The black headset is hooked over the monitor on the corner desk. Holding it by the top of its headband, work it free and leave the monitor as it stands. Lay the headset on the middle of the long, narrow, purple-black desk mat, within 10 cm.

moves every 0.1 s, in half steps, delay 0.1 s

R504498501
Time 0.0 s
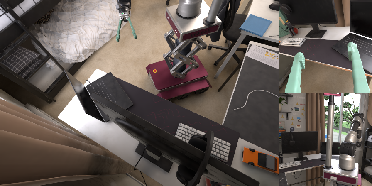C562 R462657424507537407401510497096e497552489

R504494501
R504482501e481506494
R504468501e479490494
R502454500e481476494
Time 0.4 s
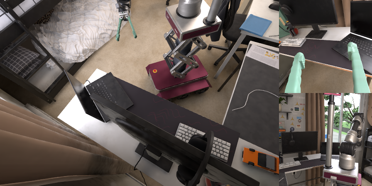C562 R462653423507537407401510497096e497548489

R502448500e485472493
R502448500e485472493
R504456503e481478494
R504458503e479482494
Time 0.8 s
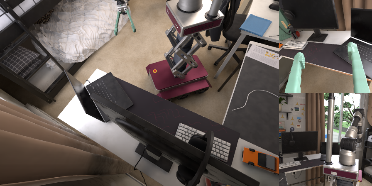C562 R462642423507537407401510497096e498538489

R502462500e477484494
R504460501e477482494
R504456501e479480494
R502460500e477482494
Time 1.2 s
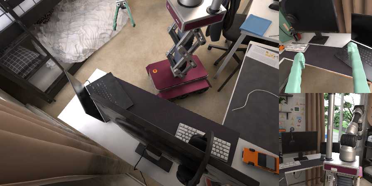C562 R462634423507537407401510497096e498531489

R502476500e469494492
hold
R504500503
hold
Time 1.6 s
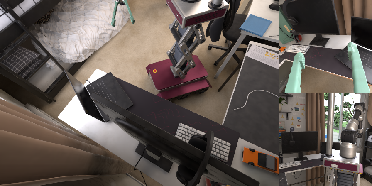C562 R462630423507537407401510497096e496525489

hold
hold
R507492485504498499500
R514486470511498498500
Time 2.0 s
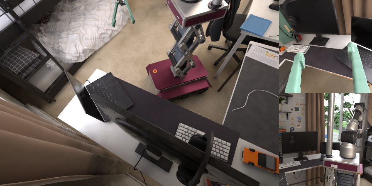C562 R463630422508538408401511496096e498524489

R522480451516496499500
R529476436519496497495
R533476421521498498500
R538474408521498498497
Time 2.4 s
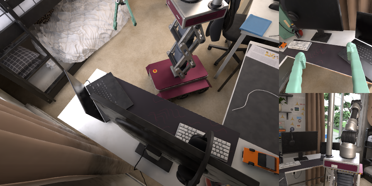C562 R468626409511550414401513495091e508517479

R543474402516500499500
R545474403513500498500
R545476403511502498500
R543478404510502500495
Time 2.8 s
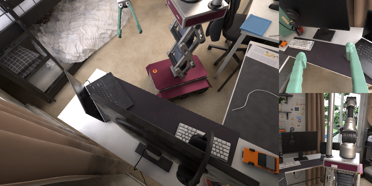C562 R477621387512559420401516496089e519512470

R545478403508502502500
R547478401504502501500
R547480401502502500500
R543482402502504500495
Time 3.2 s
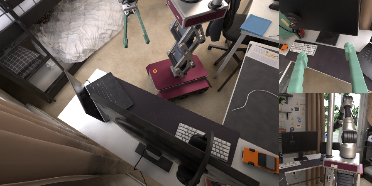C562 R486616365512563423401516498084e525511461

R545482401502504500500
R547480401502502500497e501532433
R545482403e501536431
R545482403500502498495
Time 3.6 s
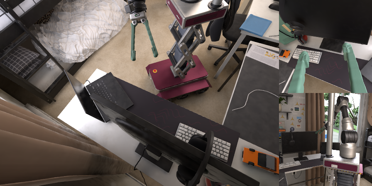C562 R495613343511565425401516499076e530513450

R545482401500500498500
R545480401500500498492
R549478405500502498500
R554476409500504500495
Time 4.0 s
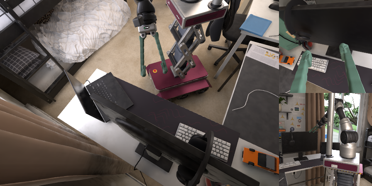C562 R505609321513565425402519500063e536519438

R561476416497512506500
R570476420490522510497
R576480423485528515500
R574484424484530517500
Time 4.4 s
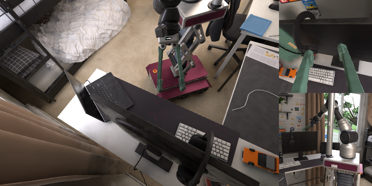C562 R519604302498562421402513512055e548521429

R572486424482530517500
R572486420482532517496e573552437
R568486423482532517500e599566429
R575484425481528517500e586576433
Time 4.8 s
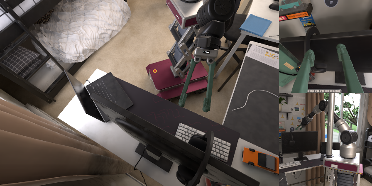C562 R534601285474550418406504533051e568529418

R561488436483526515500
R542490449488522512500
R529494467490516508500
R523496478493510507500
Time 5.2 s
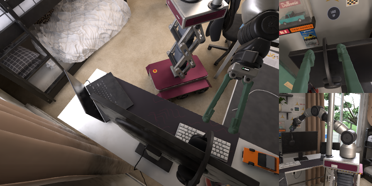C562 R544599273457540419412501547051e579542410

R516496491
hold
R500500502
hold
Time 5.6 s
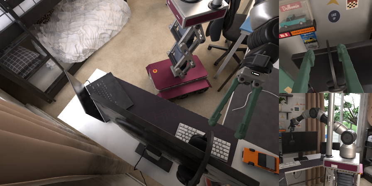C562 R545599271455537419413500549051e580545408

R502504500
R496514497502500500500
R488526490504500499500
R481540482505500497500
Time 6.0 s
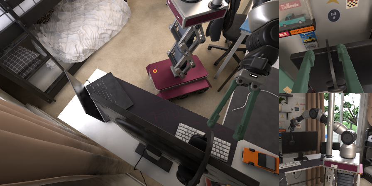C562 R544602270455539420413499549051e579547407

R480550478505500497500
R482546476505500497500
R486538477
R489528482
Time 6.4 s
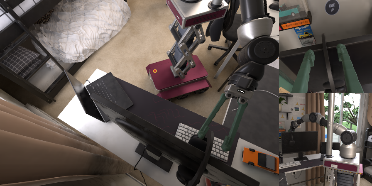C562 R539611264455543421413500549051e573559401

R494522487
R501510496
hold
hold
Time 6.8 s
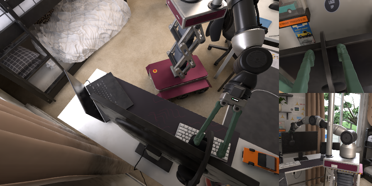C562 R538614262455543421413500549051e572563399

R503500505
hold
R503500505500500500460
R505500505500500500460
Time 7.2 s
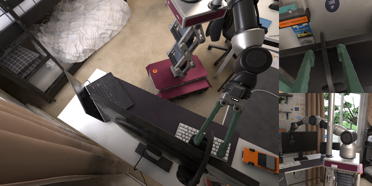C562 R538614262455542421413500549051e572563399

R505500505500500500460
R503500505500500500473
hold
hold
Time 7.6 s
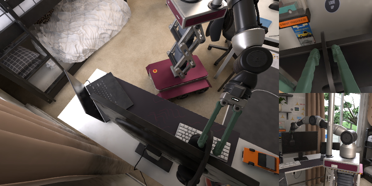C562 R538614262455542421413500549027e572563399

R503494505
R503480505
R503462505
R503448507
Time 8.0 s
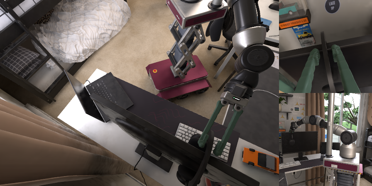C562 R538610262456543421413500549027e571562400

R500434508
R498420508
R491412513
R482408519
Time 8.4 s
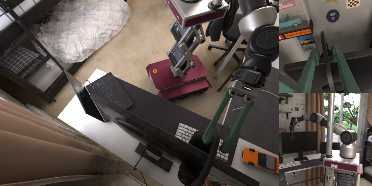C562 R537594263455543421413500549027e568555402

R471408523
R464412528
R455418532
R450424535
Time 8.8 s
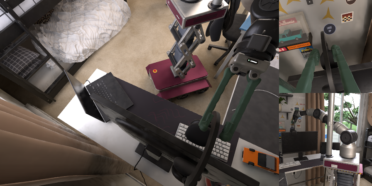C562 R528575268455543421413500549027e562545408

R448428537e447474522
R450434535e450482519
R457440533
R464450528500500502500
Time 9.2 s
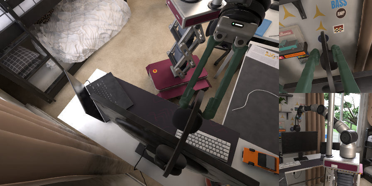C562 R516560274456543421413500549027e555536415

R475464522
R485474515
R494486511
R503494507
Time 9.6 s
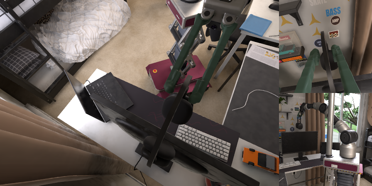C562 R511555277456543421413500549027e552533417

hold
hold
hold
hold
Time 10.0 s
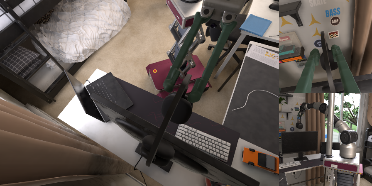C562 R511554277455543421413500549027e552533417

R507498505
R509498506
hold
R507498505
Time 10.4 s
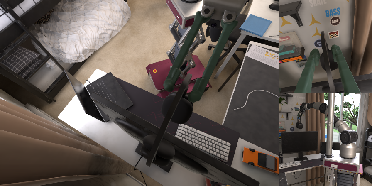C562 R511554277455543421413500549027e552533417

hold
R505498507
R508494520502500498500
R512490535505502497500
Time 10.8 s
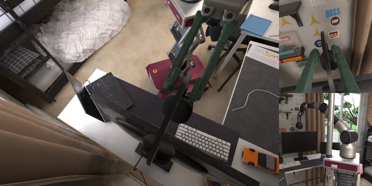C562 R511554279456543422413500549027e552531419

R516488556509504496500
R519490573511506496500
R520502587511506496500
R518520597511504496500
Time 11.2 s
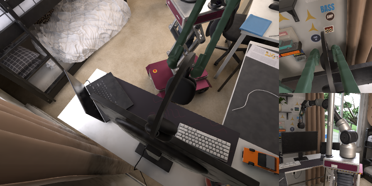C562 R514553293455550426415499552027e553519430

R513544594508504500500
R507566583
R504586566e502484523
R496594552504502499500e500500502
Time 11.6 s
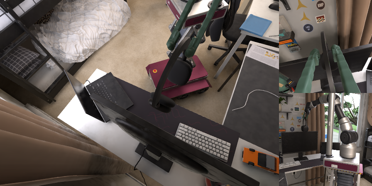C562 R515566311454552428415498553027e558509444

R492602541505502497500e493510484
R490604533505500497500e487520471
R487606526505500493500e481526462
R486608522506500489500
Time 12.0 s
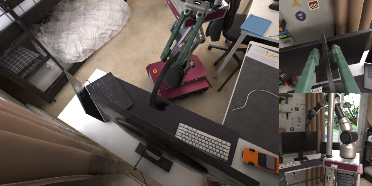C562 R512589317456555429415500553027e560510441

R482606521505500487500
R480608521505498483500
R480610521504498478500
R480608521503498476500
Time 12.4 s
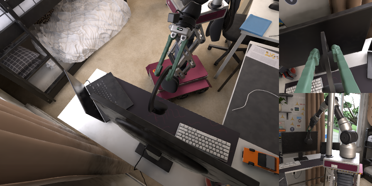C562 R507612321464562431415509552027e549516435

R484604521501498472500
R483604523498498469500
R487604526492498468500
R487602526488500467500
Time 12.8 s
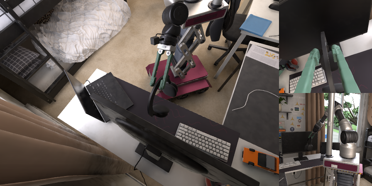C562 R503636326479567429419529551027e519530437

R489600526484502466500
R493600525479504470500
R497600526477508473500
R497600524474512475500
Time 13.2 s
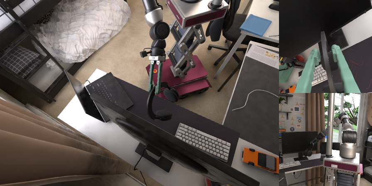C562 R501658331490560420431553549027e487562447

R501600518476516479500e424710557
R501596515476518485500
R504584509483516491500e482676543
R503572507489514496500e497642536
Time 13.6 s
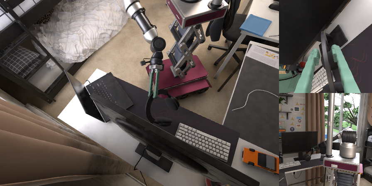C562 R500678334486547413444569546027e476603458

R498560508e506598522
R494552509500502500500
R487546514506498503500
R486548522513498509500
